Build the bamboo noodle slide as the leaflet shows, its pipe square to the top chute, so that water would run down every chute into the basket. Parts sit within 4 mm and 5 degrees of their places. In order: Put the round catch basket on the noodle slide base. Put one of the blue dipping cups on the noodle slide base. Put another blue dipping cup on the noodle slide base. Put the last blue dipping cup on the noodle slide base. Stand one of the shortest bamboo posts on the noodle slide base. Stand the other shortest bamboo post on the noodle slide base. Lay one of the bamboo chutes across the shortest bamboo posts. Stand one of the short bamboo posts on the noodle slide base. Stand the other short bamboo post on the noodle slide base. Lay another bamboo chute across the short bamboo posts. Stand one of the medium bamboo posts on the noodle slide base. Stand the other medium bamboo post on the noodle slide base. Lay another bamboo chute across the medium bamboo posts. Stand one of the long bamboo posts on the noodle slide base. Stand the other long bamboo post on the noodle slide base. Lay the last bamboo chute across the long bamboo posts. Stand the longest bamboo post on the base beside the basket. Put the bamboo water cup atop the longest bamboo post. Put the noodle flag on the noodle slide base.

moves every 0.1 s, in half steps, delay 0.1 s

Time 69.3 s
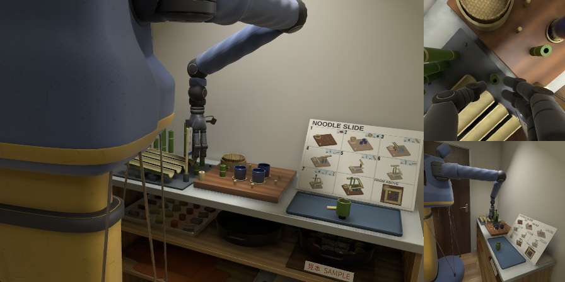C514 R486609632501600496532496405029t500473676i515525678m485526678e562467585

R497532500
R497530497
R497520497
R499510499
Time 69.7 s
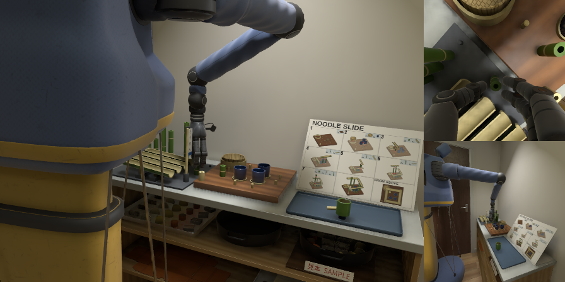C514 R486616632501600496532496405029t500473676i515525678m485526678e561471585

hold
hold
Rt500504500i500495500m500497500
Rm500490500
Rt500504500i500494500
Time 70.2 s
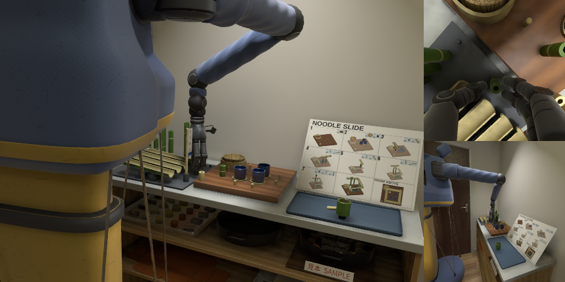C514 R486617633501600496532496405026t500475676i515523678m485524678e561471585

Rt500504500i500494500m500496500
Rt500504500m500498500
Rt500504500
Rt500505498i500496498m500495499
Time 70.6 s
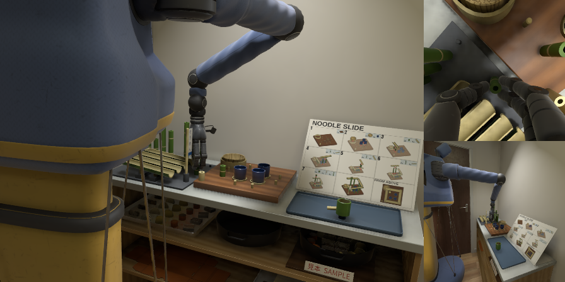C514 R486617633501600496532496405015t500480676i515517678m485517678e561471585

Rt500510496i500491496m500491497
R497496497t500511495i500490496m500490496
R497490497t500509496i500492497m500492497
R499482499
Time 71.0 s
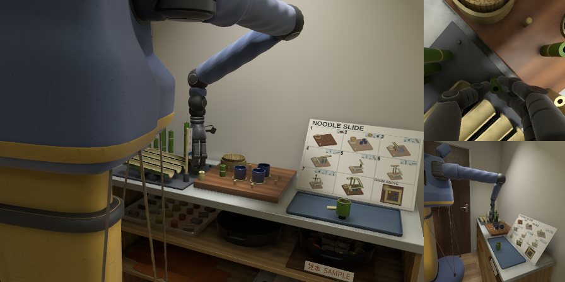C514 R486617632501600496532496405010t500482675i515515677m485515677e561471585

R499476499t500509497m500492498
R497472500m500491497
R497472500
R499478499
